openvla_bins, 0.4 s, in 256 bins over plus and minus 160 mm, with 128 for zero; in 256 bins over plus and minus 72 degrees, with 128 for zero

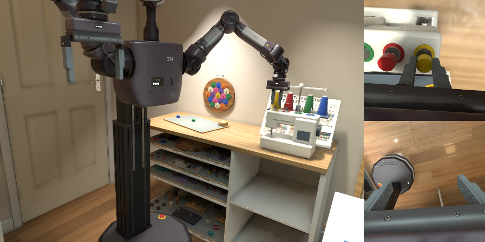R -200 -107 585, -3 97 25, -71 16 -69, 110. L 519 -102 1372, -3 97 26, -78 -18 60, 25. Base. Camera 1251, 3 -97 -25

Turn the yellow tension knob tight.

128 128 128 128 128 128 255 128 128 128 128 128 128 93 128 128 128
